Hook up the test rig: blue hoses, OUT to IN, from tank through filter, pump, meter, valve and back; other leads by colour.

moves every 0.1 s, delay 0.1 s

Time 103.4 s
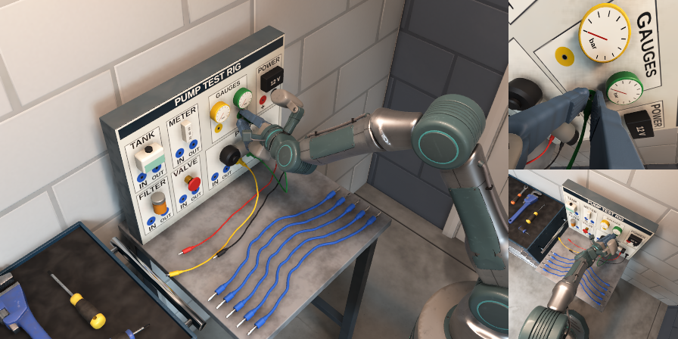C545 R494732534450520584549426547009e589662436

R498498502
R498498502501499501500
R498497502502496503500
R498496502505492506500
R497496502507490506500
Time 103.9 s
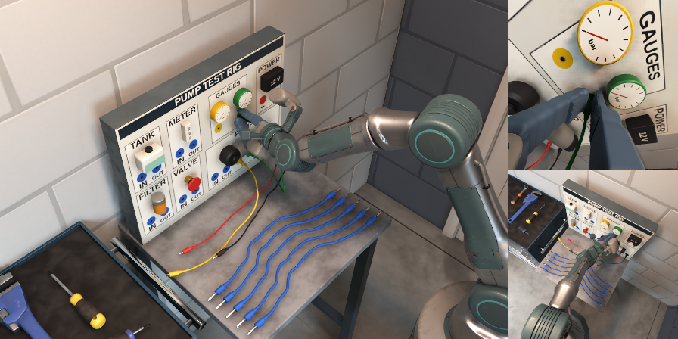C545 R493732536448518583549426547009e589663438

R496497502
R495497502502498502500
R500498499500500500500
R500498498
hold
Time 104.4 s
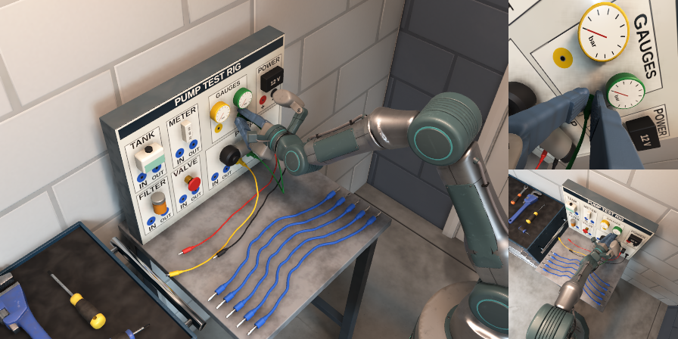C545 R492732536440511579548426547009e589664440

hold
hold
hold
R501498499500500500500
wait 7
R501498499500500500510
R501498499500500500507
hold
hold
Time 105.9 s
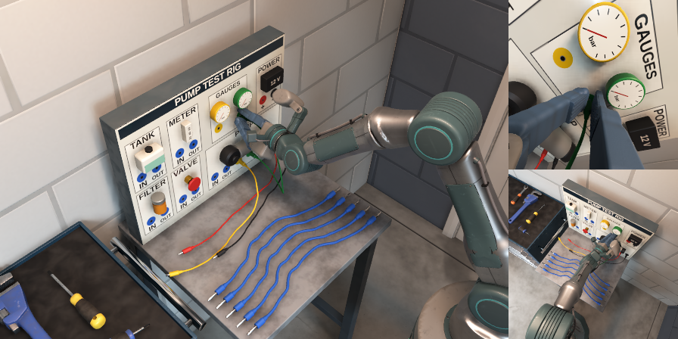C545 R492732536440512579548426547013e589664440

hold
R502499500502498502500
R502498500503496504500
R502499499503496504500
R502499498503496503500
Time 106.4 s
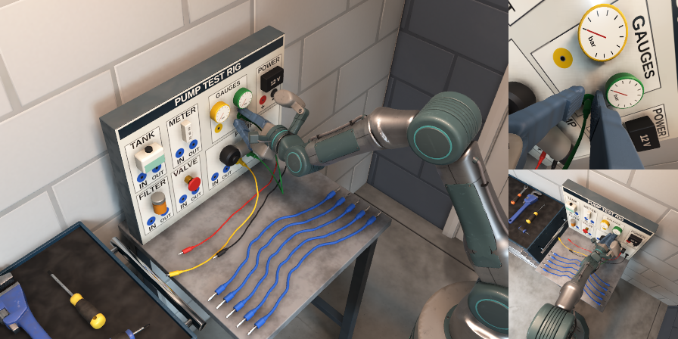C545 R493732536437508578549426547016e589664441

R502499499502497502500
hold
hold
R501498499500500500484
hold
hold
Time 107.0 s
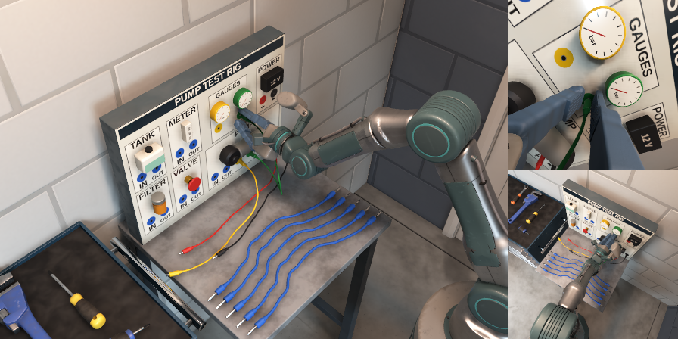C545 R493732536435504576549426547016e589665442

hold
hold
hold
hold
R499499501
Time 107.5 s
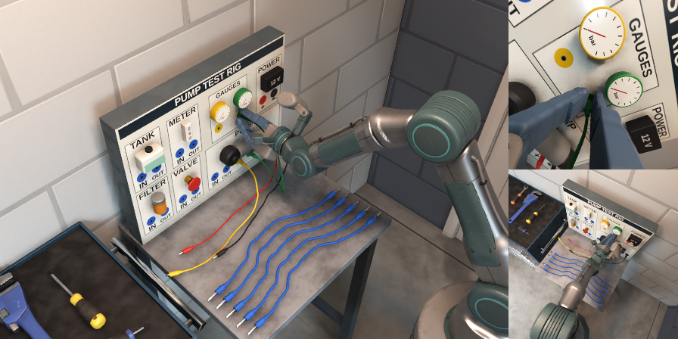C545 R493732536435505576549426547010e589665442

R497499503
R495499505
R494499507
R493499508
R492499508
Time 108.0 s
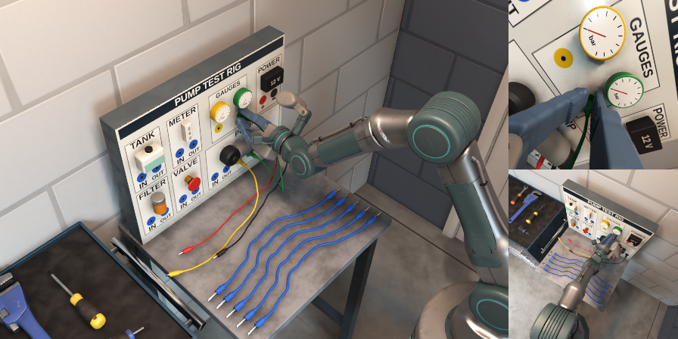C545 R492732536435505576549427547009e588666443

R494499507
hold
hold
R498499503
R502498500500500500510
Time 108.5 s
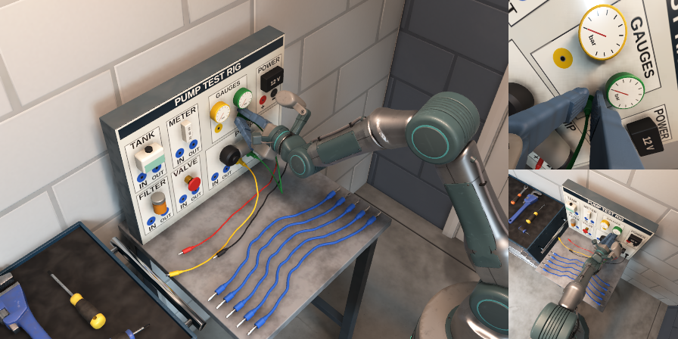C545 R492732536435505575549427547009e588666443

R503498500500500500507
R504497500
R506496496
R508496491
R513496484499500499500
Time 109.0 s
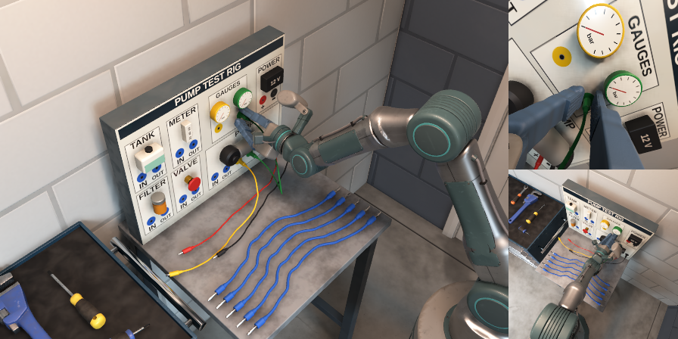C545 R494731535435505575549427547016e590664441

R517496478498501496505
R520495471494502489500
R518497466491503483518
R509499466489501483500
R498505468488498485509
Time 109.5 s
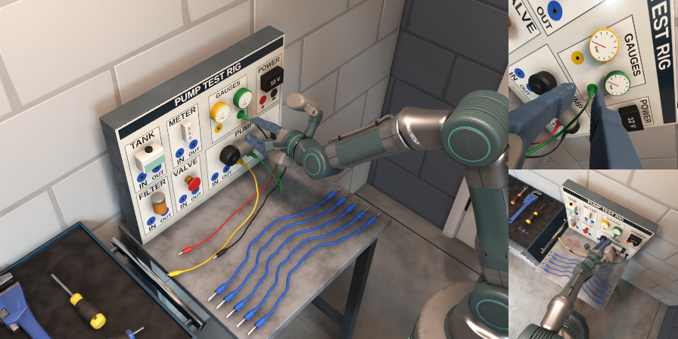C545 R502730521439524576537424553034e600656431

R487510467486492487500
R481514463484487489500
R479515462483484492500
R478517463483482494500
R480520464482481494500
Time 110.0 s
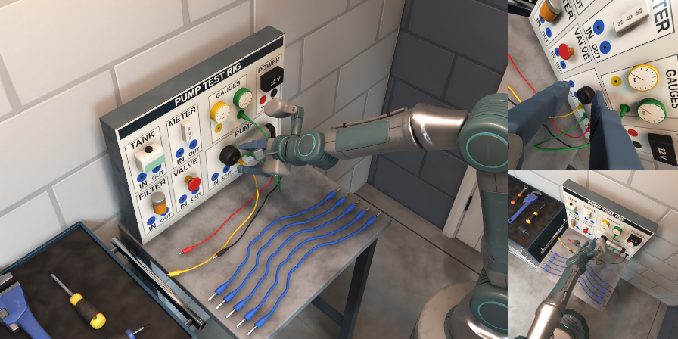C545 R493737502434555552508437577039e605653424

R482523464481481494500
R484525465481480496500
R487526467481480499500
R490525471482482504500
R493525474483484509500
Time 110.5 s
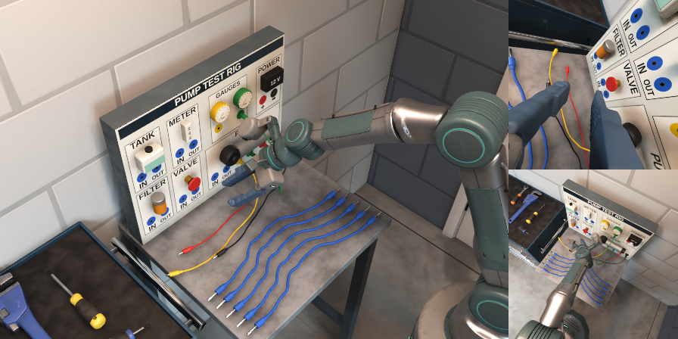C545 R484751483428569505474466590039e598657431

R494525475483486513500
R494527475483487515500
R493530474483488516500
R493532476484490516500
R495532482487493514500
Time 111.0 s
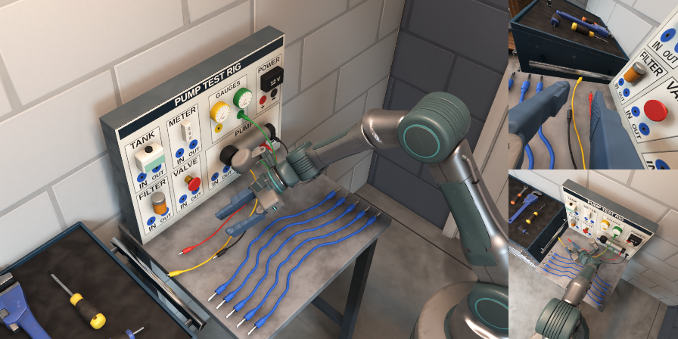C545 R479765469417545467457485589039e586668445

R496531488491496511500
R498527495496498506500
R499523499
R500516501
R500511501
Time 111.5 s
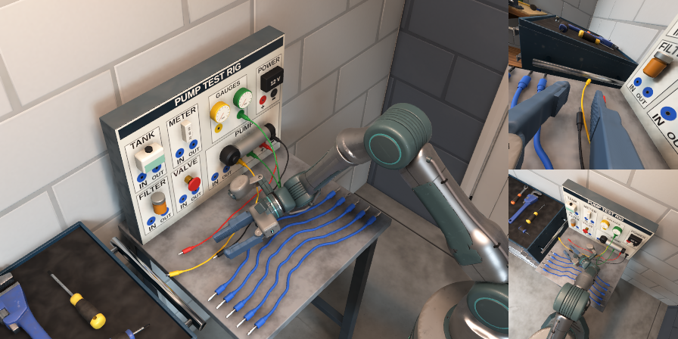C545 R477780465414530458453489588039e574683456

R500505500500500500500
R501501500
hold
hold
hold
R501500498500495500477
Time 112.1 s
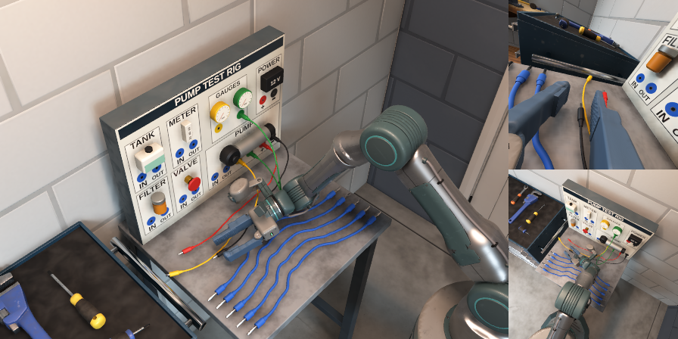C545 R476783465414530458453489588039e573685457

R501501497500491500500
R501502497499489500500
R501502497500489501500
R501503498
R501504499500498500500
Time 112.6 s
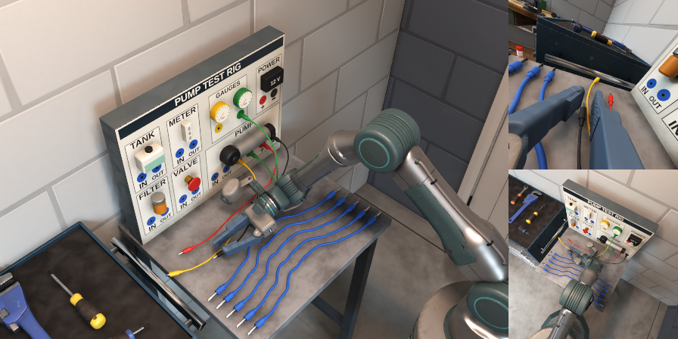C545 R476784464422529445440489579016e571690461

R501505498
R501506499
R501504500
R501502500
R504500496500496500500
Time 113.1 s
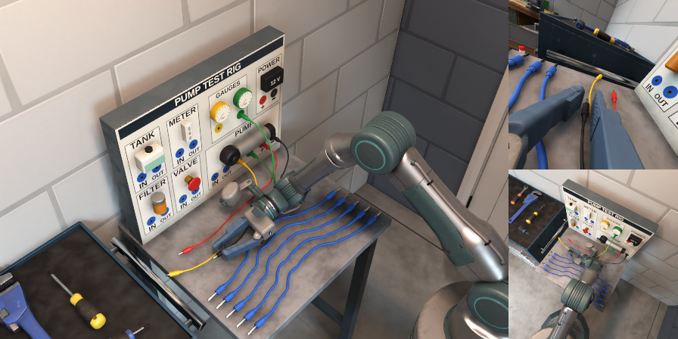C545 R476788464422530444439489579016e570693462

R507499492500493500500
R508499491500491500500
R508499491500491500500
R505503495500494500500
R503507498
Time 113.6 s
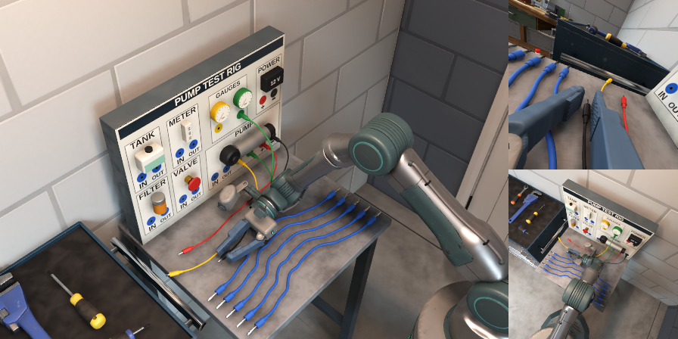C545 R479788460431530434429489570016e569695463

R501505499
hold
R501502499500500500484
hold
hold
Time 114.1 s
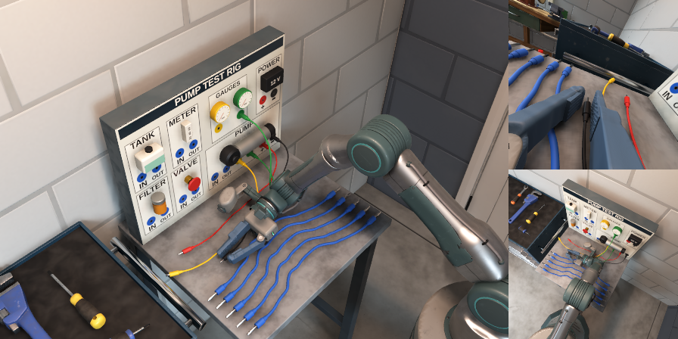C545 R480790459431529433428490569011e568697464

hold
R500501501
hold
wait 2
R501496500
R501489500501500498500
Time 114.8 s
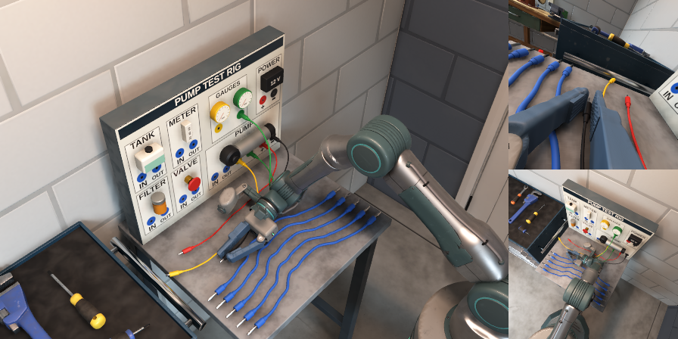C545 R480790460431529433428490569010e568697464

R504475497505501492500
R509465496510503485500
R516463500514507482500
R521468508514511481500
R526474517513515482500
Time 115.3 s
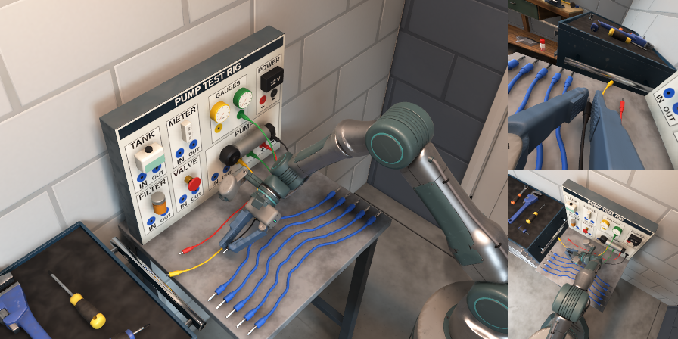C545 R484776460436553445433494574009e581673449

R530480524513517484500
R534484529513519486500
R536486531513521487500
R536487531514521488500
R535487530514521489500
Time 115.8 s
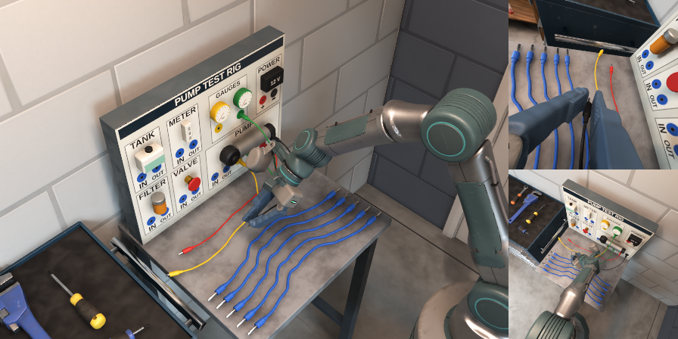C545 R499767473440577479457491590009e596660437

R535486531514522492500
R536485532514523496500
R535481535514523502500
R533478538514522507500
R528475541513521510500
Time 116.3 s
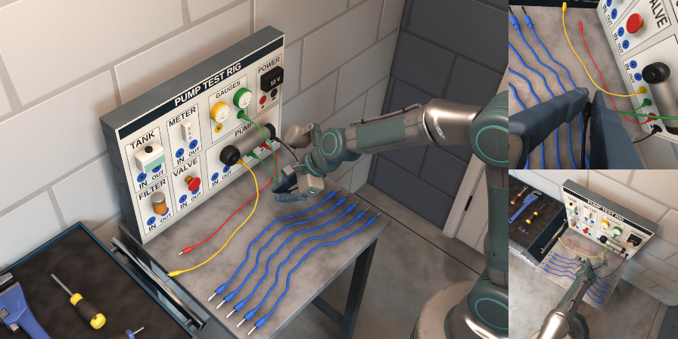C545 R518759490447582523495470595009e611651425

R523473544513521512500
R516472544513519513500
R512471543513517514500
R509470544513515515500
R508469544513514517500
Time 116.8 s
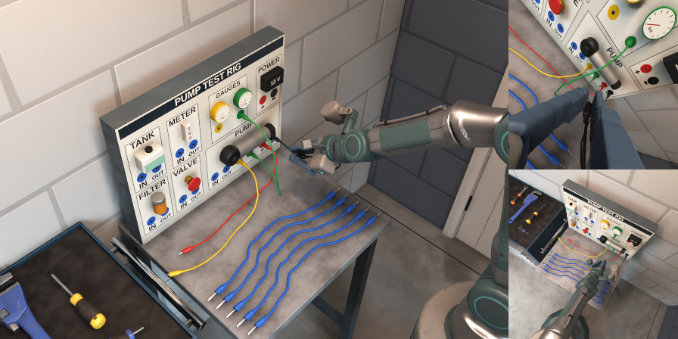C545 R528743513446559560537453580009e618649421

R507470543511511519500
R505473541509508520500
R501480542507507518500
R496488542505507516500
R491499540504509510500
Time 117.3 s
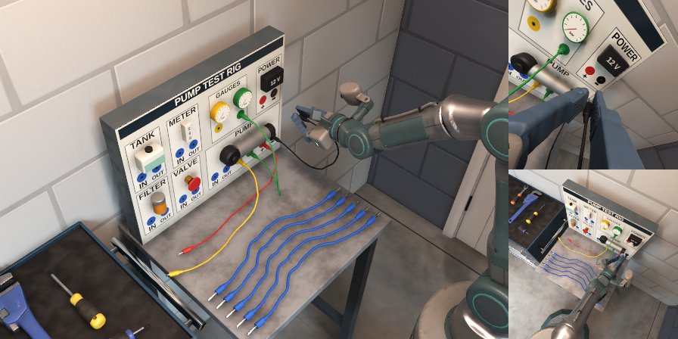C545 R530729536444528578566458562009e614651429

R489508536502511504500
R487510528501509501500
R487507521500505500500
R490503513500503499500
R493500507
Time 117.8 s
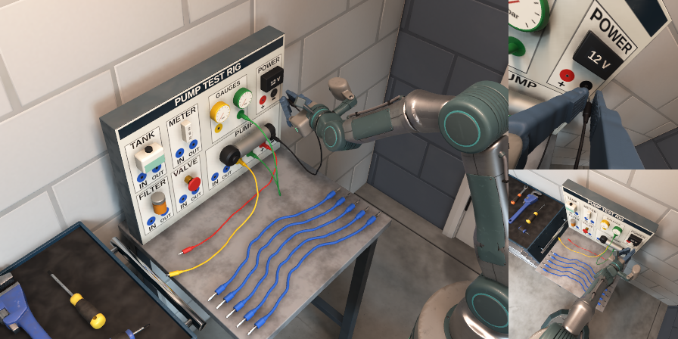C545 R524731554454520586578463551009e602659442

R496499502500500500500
hold
R501499499
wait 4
R500499498
hold
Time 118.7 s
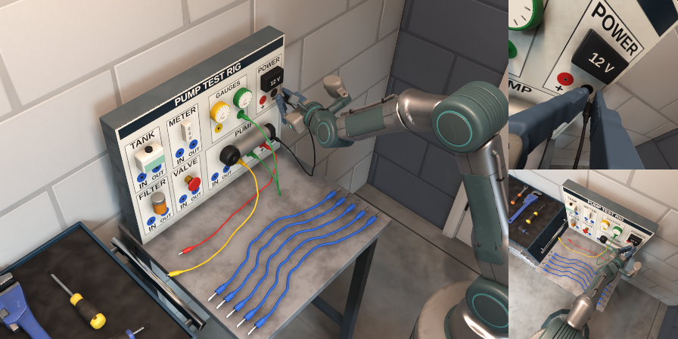C545 R522732556455520587578463550009e601660443

hold
hold
R500499500500499500500
R497498501499496499500
R496498502498494498500
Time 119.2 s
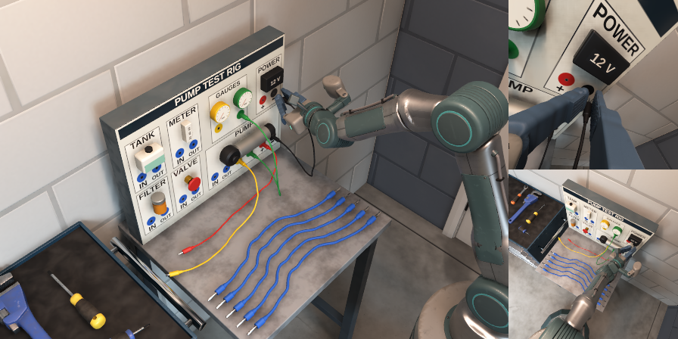C545 R521732556453521586577463551009e601660444

R496498503498493498500
R496498503498493498500
R495499502498493498500
R495499501498493499500
R497498502499496499500
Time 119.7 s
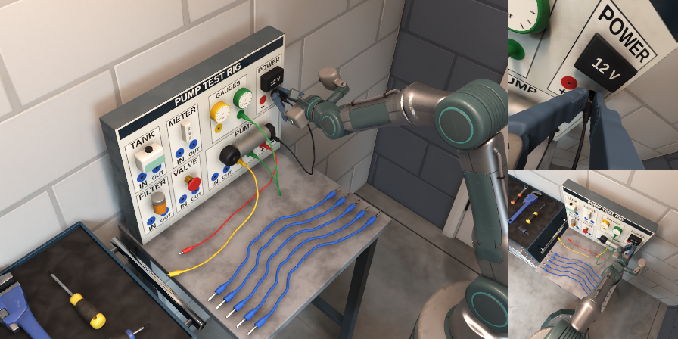C545 R518732558444526578569462562009e602660445

R498498503
R497498502501499501500
R497498502503498503500
R498496501508496507500
R497494501511494510500
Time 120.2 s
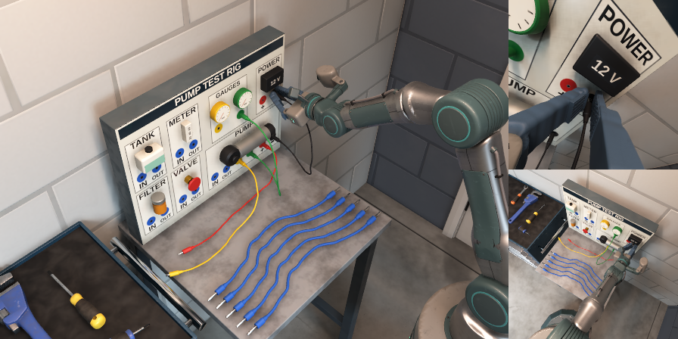C545 R517731559439520576567462564009e602662449

R495494503510494510500
R500499500498501498500
R500500500
hold
hold
